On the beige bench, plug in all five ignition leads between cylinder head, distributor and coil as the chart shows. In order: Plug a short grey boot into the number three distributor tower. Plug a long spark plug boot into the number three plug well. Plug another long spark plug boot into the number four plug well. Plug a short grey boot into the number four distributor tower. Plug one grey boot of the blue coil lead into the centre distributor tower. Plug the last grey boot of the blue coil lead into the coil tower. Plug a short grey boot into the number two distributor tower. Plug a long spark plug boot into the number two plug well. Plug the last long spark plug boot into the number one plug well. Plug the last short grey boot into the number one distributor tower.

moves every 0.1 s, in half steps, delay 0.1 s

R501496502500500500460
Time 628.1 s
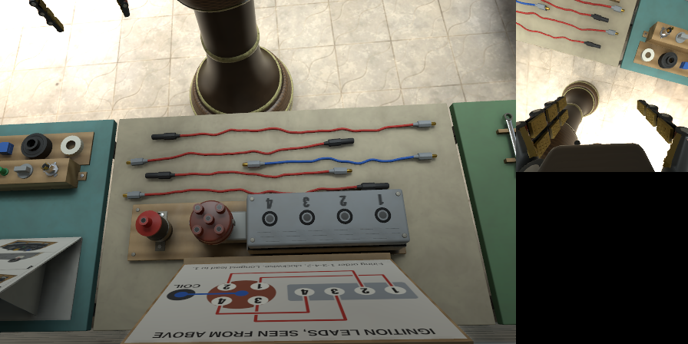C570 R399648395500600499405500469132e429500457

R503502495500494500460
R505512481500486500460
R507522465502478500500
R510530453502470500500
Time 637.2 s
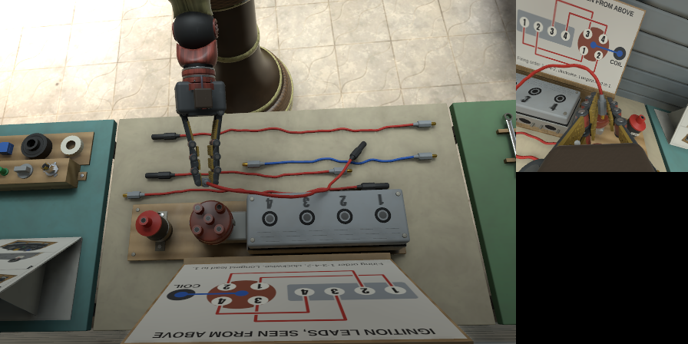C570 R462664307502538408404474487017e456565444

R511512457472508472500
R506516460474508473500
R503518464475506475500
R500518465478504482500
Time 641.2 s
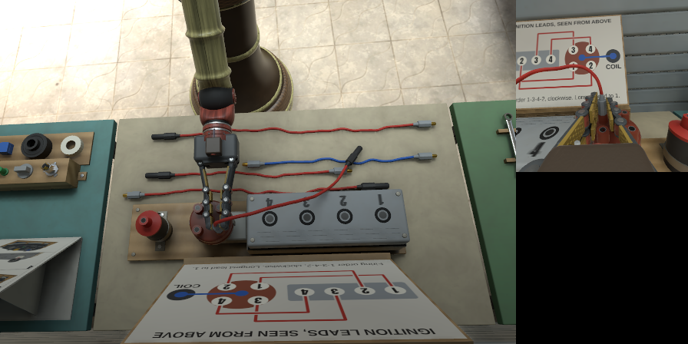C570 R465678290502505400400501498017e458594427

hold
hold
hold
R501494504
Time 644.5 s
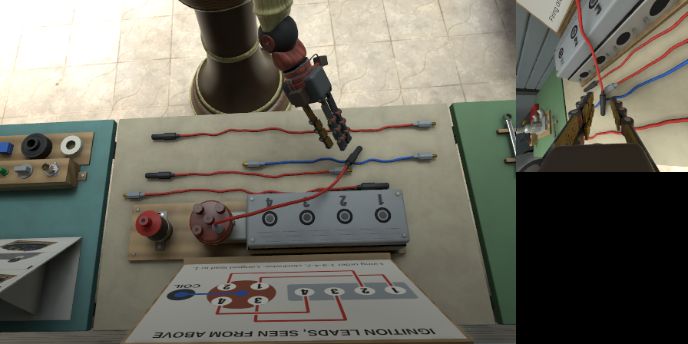C570 R533700341547570446429567524034e480563431

R511514499
R502500500
hold
hold
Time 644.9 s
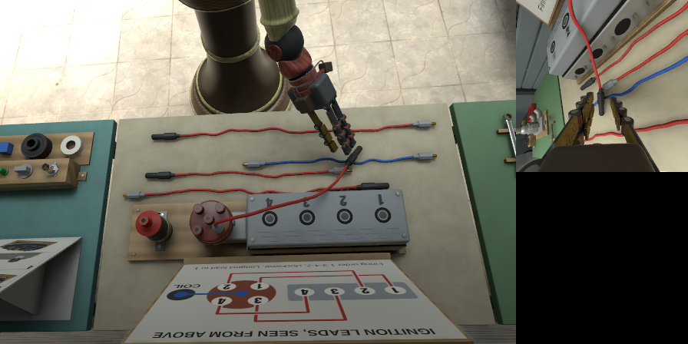C570 R535703341547570446429567524034e481565430

hold
hold
hold
hold
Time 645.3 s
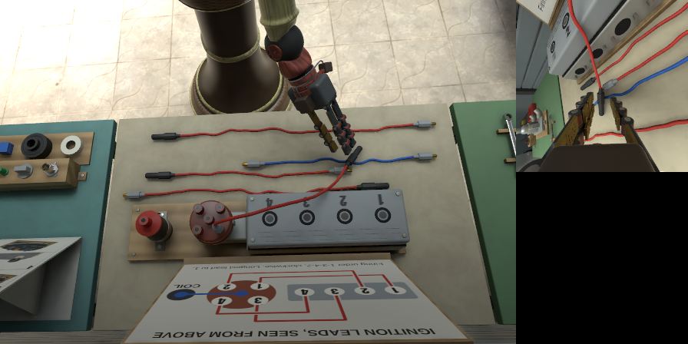C570 R535703341547570446429567524034e481565430

R497494503
hold
Re510494467
hold
R501502496
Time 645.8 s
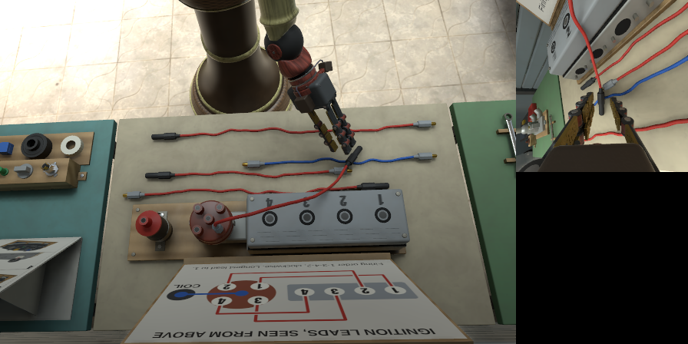C570 R535702341547570446429567524034e482564429

R507508489500500498500
R515518481
R520526476
R518524476
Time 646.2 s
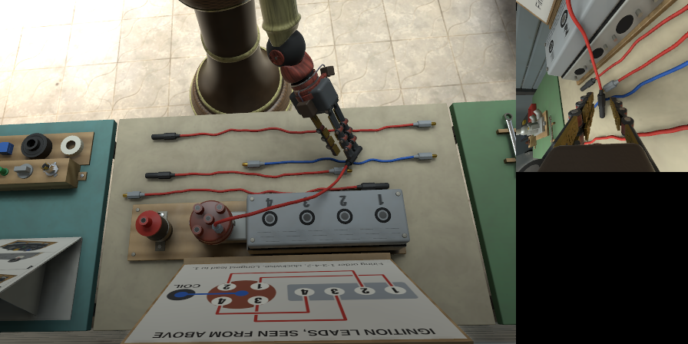C570 R537706338548570447430567524034e484570426

R513518483
R506508491
hold
hold
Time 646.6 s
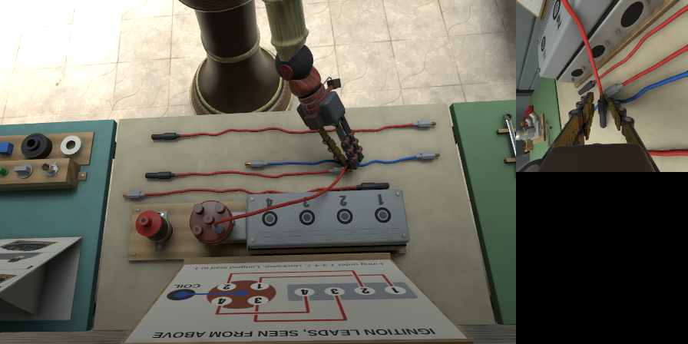C570 R540710334548570447430567524033e485573424

hold
R498498501500500500466
hold
hold
hold
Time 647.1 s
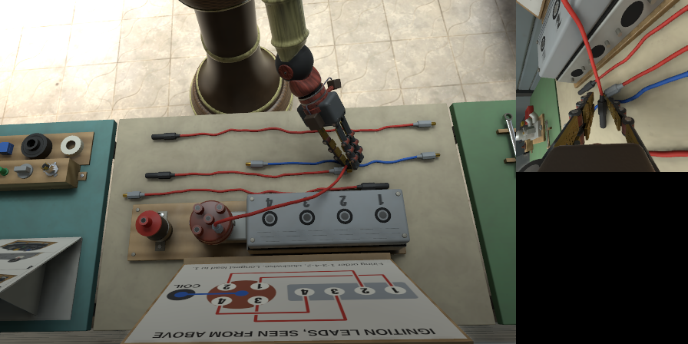C570 R540710334548570447430567524033e485574424

hold
hold
hold
hold
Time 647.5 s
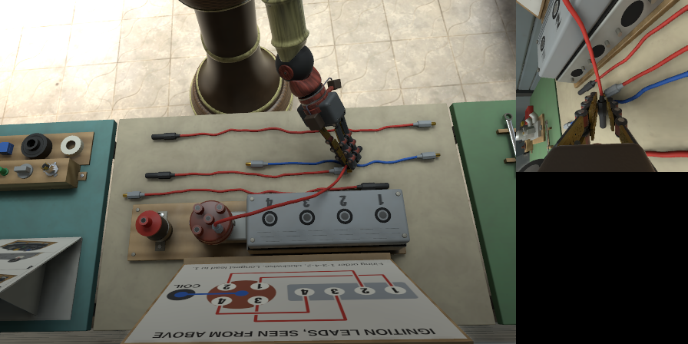C570 R540710334548570447430567524018e485574424

hold
hold
R496484499498500500500
R495462495494500499500
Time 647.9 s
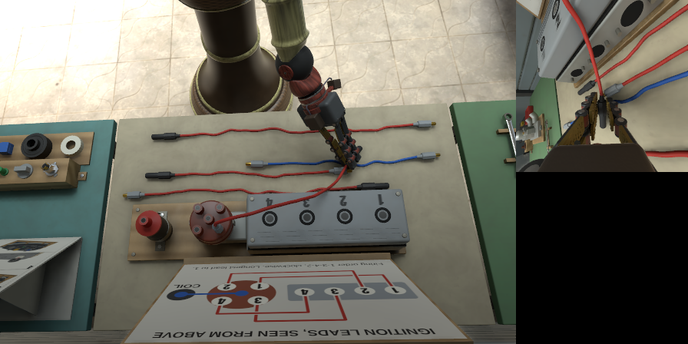C570 R540709334548569446430567524018e485573425

R491442485487498501500
R485432478476496504500
R481430470467494508500
R478432466464496512500
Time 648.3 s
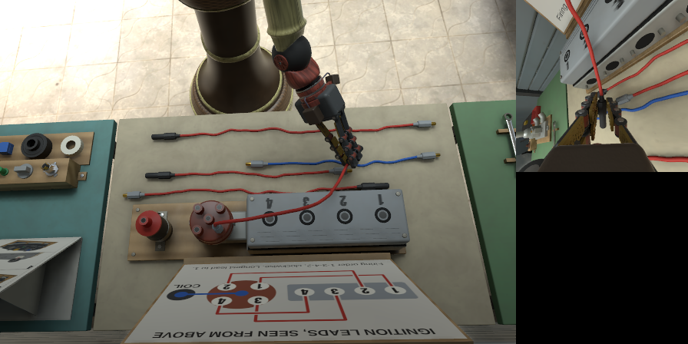C570 R538696329548561437427568511018e482568430

R478434464466498514500
R478438464465500516500
R476440465465500518500
R473444467466502520500
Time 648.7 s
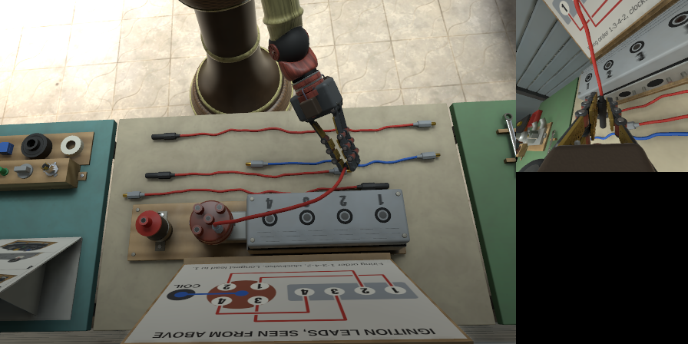C570 R533683321542549423420559493018e480567435

R469444466468506521500
R469450466470506521500
R467452465469508523500
R466458465471510526500
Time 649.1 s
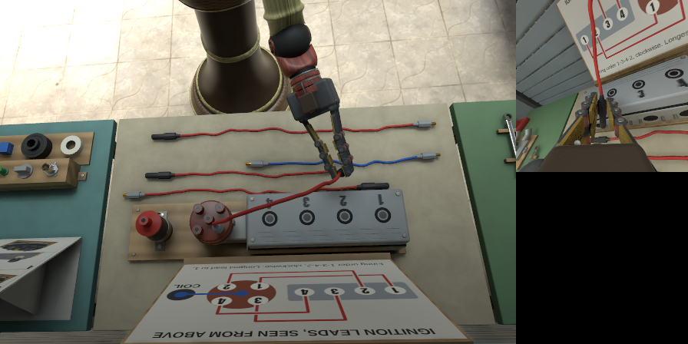C570 R527673313532536412411543485018e479568437

R463462466473512526500
R459466465473512526500
R457480465475514527500
R455494466479516528500
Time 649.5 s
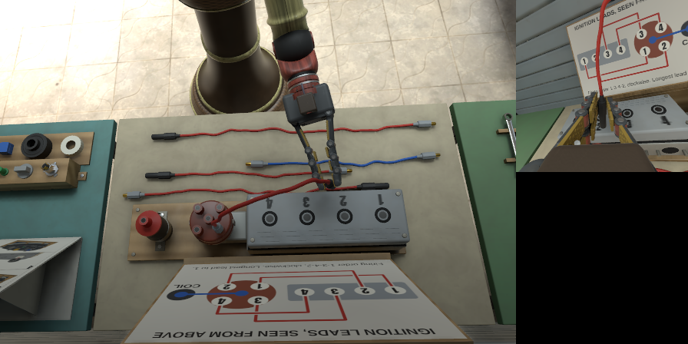C570 R519667305518522404403521487018e481571435

R459506467481516526500e519540457
R466518471484514525500
R476524473485512519500
R485526478489508512500
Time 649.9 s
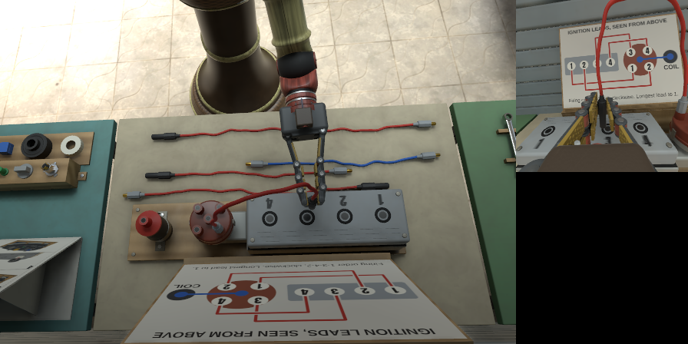C570 R512671298505512401400502496018e484580428

R494514484493504504500
R495504495
hold
hold
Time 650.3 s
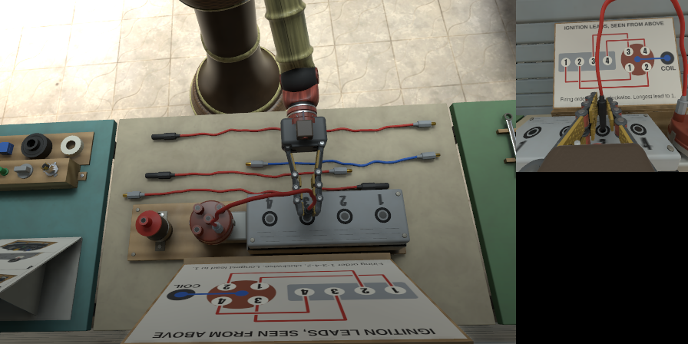C570 R511673296502509400400500498018e484585426

hold
hold
hold
R500502502
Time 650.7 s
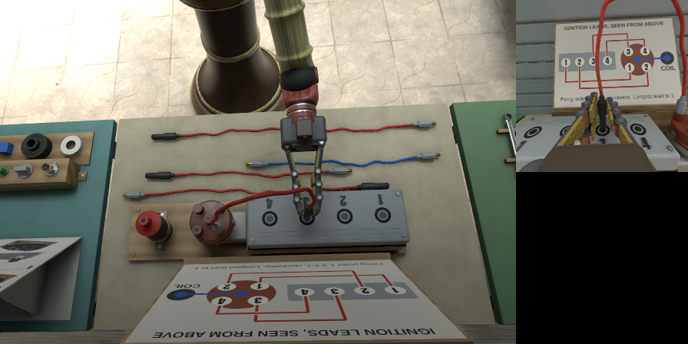C570 R511673296502509400400500498018e484585426

R501510502
R501516502
R500518502
R498522501
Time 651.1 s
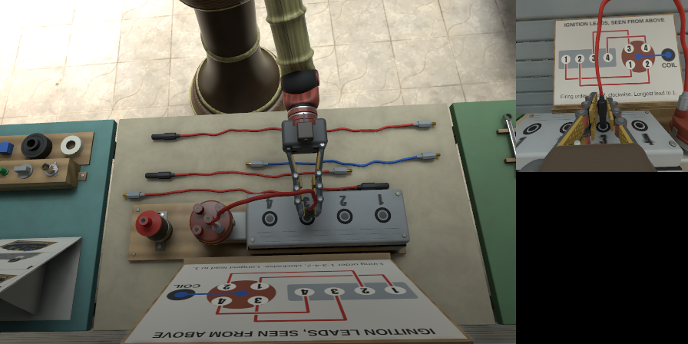C570 R512676296502509400400500498018e485588426

R498532501
R498530501
R497540505
R497538503
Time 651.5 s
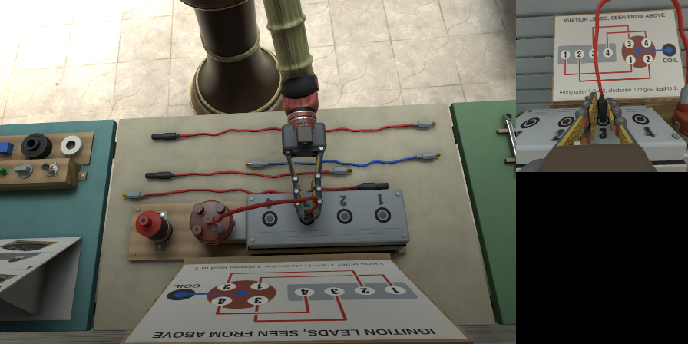C570 R512680296502506400400500498018e485594425

R497542503
R497540503508500500500
hold
R497506503
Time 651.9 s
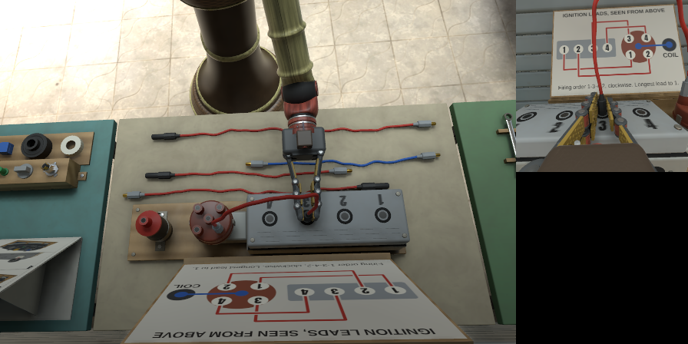C570 R512684295502507400400500498017e486597424

R497498505
R497494505
R497490505
R497488503
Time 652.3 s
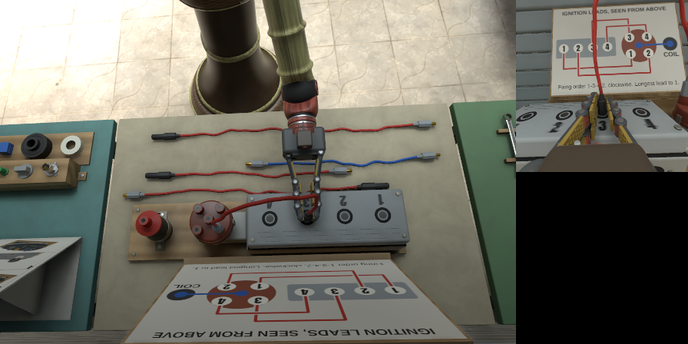C570 R512684295502509400400500498017e485595424

hold
hold
R499492504
R499496504500500500510
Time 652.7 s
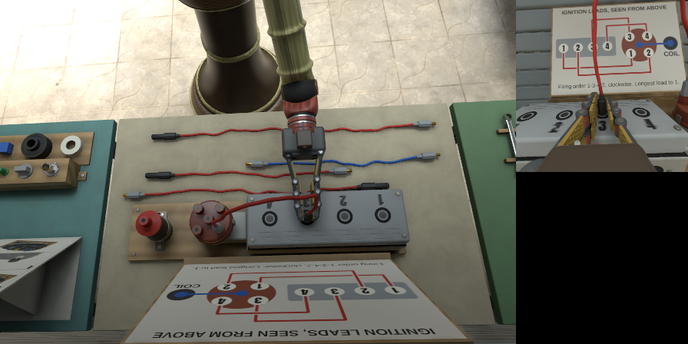C570 R512684295502509400400500498017e485594425

hold
hold
hold
hold
